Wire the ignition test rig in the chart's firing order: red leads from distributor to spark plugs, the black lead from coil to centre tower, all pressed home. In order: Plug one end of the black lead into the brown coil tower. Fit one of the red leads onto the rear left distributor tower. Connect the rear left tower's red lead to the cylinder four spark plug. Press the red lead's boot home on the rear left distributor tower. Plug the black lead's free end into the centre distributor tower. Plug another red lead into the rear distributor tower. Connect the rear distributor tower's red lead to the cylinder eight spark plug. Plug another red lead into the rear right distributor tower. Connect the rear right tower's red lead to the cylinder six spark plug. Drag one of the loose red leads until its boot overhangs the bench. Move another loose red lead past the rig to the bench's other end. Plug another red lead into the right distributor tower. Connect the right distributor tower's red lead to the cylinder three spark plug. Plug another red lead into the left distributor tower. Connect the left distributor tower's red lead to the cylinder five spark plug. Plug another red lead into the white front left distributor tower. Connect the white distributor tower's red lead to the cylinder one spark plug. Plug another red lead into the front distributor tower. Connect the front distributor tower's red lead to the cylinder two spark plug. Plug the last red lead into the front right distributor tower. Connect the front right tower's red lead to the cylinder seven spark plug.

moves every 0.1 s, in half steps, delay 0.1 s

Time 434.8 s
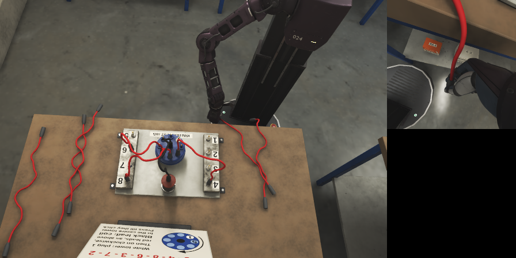C564 R559832429536584541470552420010t510529605i518550607m503554609r492533556l482533550e532730467

hold
hold
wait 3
R502472501
R502440501
R502412501497504501500
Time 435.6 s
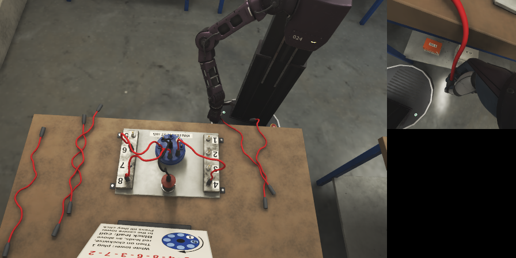C564 R559829429536584540470552420010t510529605i518550607m503554609r492533556l482533550e531729468

R502396501493506501500
R500386500488508501500
R500382500486508502500
R497382497483510503500e458422536
R494384495481512503500
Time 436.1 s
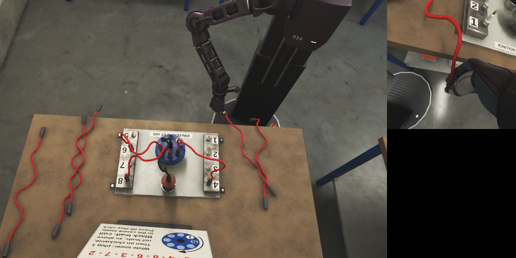C564 R559800429536589529463542417010t510529605i518550607m503554609r492533556l482533550e518711479

R488386488479512502500
R480388480480512500500
R468394470479512502500
R456404461479514502500
R446414449478514501500
